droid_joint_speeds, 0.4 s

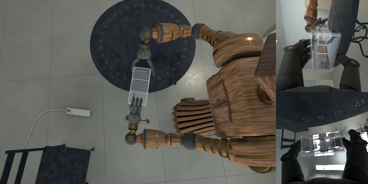R joints 4 46 98 97 -82 -157, 494 -298 829, 15 79 -60, -97 24 7, 104, tips 0 -64 145, 23 78 145, 0 58 147, -23 78 145. L joints 28 -11 58 80 -98 -94, 544 -99 833, -24 -97 0, 0 0 -100, 50, tips 0 37 145, 23 -30 147, 0 -30 146, -23 -30 146. Torso joints 668. Camera 554 117 1919, -2 -24 -97, -100 9 0

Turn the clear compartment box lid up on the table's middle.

[-0.10, -0.13, -0.14, -0.27, 0.01, -0.19, 0.29, 0.000, 0.000, 0.000, 0.000, 0.000, 0.000, 0.000, 0.000, 0.000, 0.000, 0.000, 0.000, 0.12, 0.00, -0.61, -0.04, 0.09, -0.48, 0.72, 0.000, 0.000, 0.000, 0.000, 0.000, 0.000, 0.000, 0.000, 0.000, 0.000, 0.000, 0.000, 0.000]
